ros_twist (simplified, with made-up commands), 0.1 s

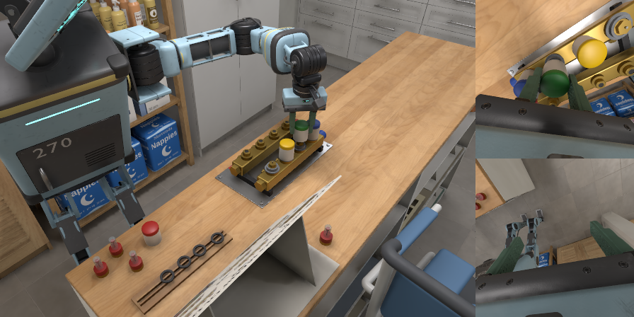R 307 -394 345, 0 0 -100, 0 -100 0, 110. L 398 543 137, 0 0 -100, -56 -83 0, 41. Base. Camera 989 -93 763, -62 43 -65, 59 80 -3

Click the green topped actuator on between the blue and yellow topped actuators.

right_twist: {linear: {x: 0.000, y: 0.000, z: 0.000}, angular: {x: 0.00, y: 0.00, z: 0.00}}
right_gripper: {position: 0.110}
left_twist: {linear: {x: -0.001, y: 0.002, z: -0.034}, angular: {x: 0.00, y: 0.00, z: 0.00}}
left_gripper: {position: 0.031}
cmd_vel: {linear: {x: 0.000, y: 0.000}, angular: {z: 0.00}}
